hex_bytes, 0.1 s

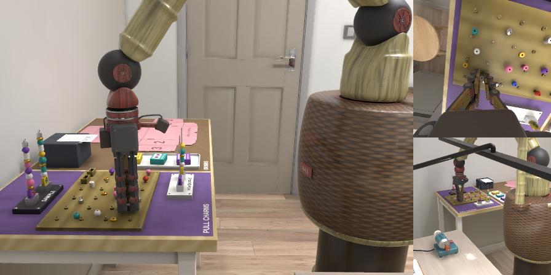R -166 346 711, 1 100 1, -26 0 96, 9. Base. Camera 368, 0 27 96, 100 -1 0

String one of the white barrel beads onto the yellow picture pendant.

8018067AA800800800F2E800800800
